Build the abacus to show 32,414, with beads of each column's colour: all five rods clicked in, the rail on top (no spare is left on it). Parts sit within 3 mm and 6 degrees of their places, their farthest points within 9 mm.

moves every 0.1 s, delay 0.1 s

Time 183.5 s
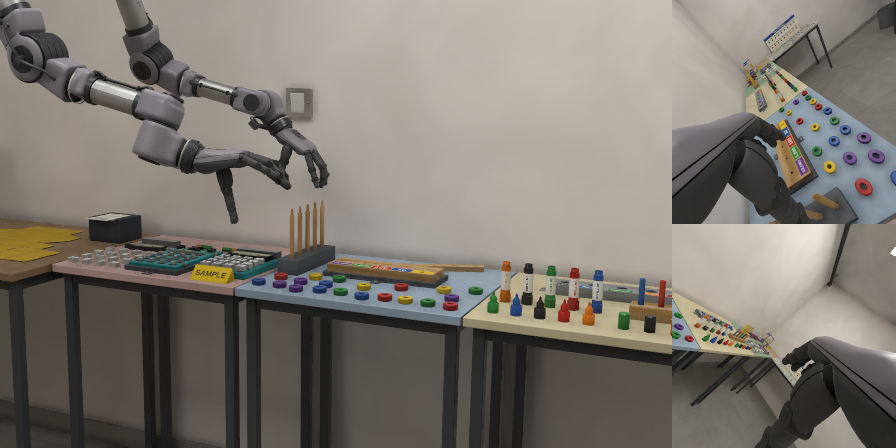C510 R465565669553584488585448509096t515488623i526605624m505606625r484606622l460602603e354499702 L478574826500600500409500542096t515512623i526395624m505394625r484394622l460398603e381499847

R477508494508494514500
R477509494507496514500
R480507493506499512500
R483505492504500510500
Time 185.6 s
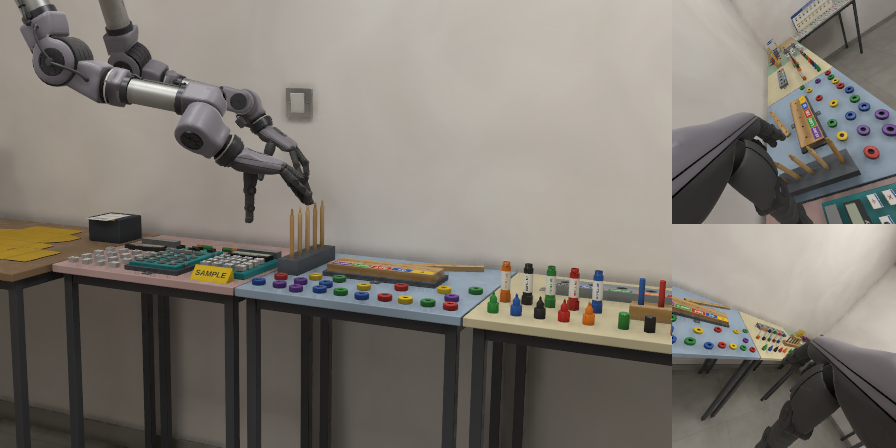C510 R479570692527596510590472534096t515488623i526605624m505606625r484606622l460602603e373500697 L463574853500600500401500516096t515512623i526395624m505394625r484394622l460398603e363499848

B516486572
B517486576
B518485581
B518485583
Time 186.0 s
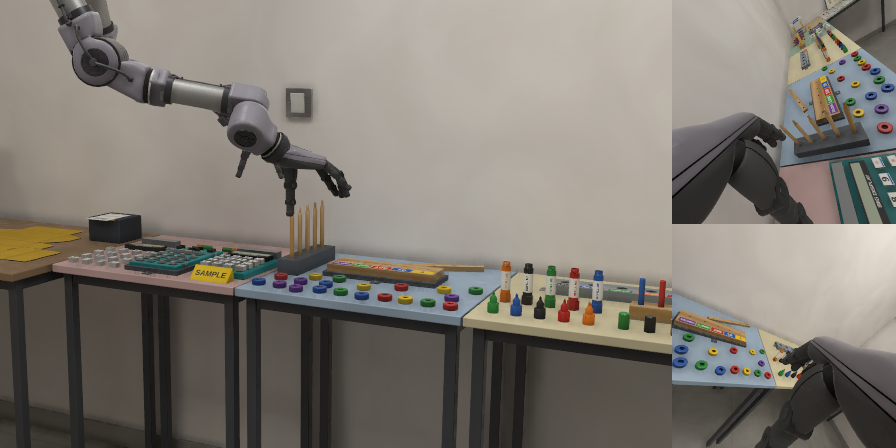C510 R496570718524596515580472553096t515488623i526605624m505606625r484606622l460602603e392500700 L444574872500600500400500494096t515512623i526395624m505394625r484394622l460398603e348499845

B519484584
B519484586
B520483588
B520483588
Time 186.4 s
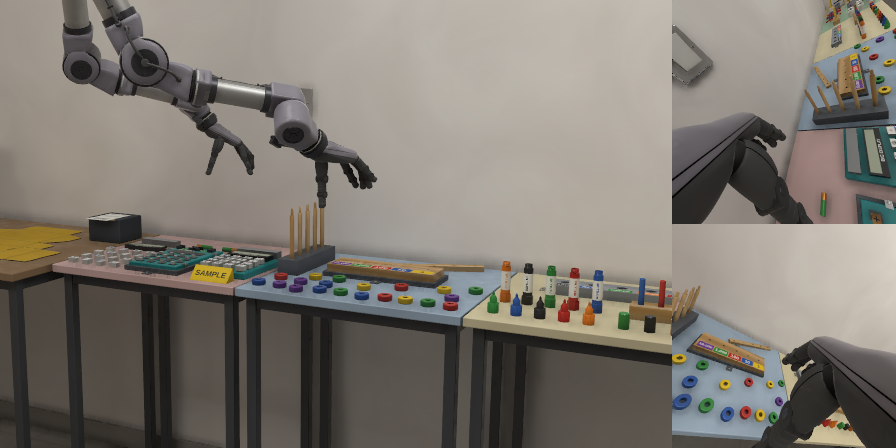C510 R507570746520596520566472569096t515488623i526605624m505606625r484606622l460602603e406500705 L423574886500600500404500473096t515512623i526395624m505394625r484394622l460398603e337499840

B520483588
B519484587
B519484586
B519485583
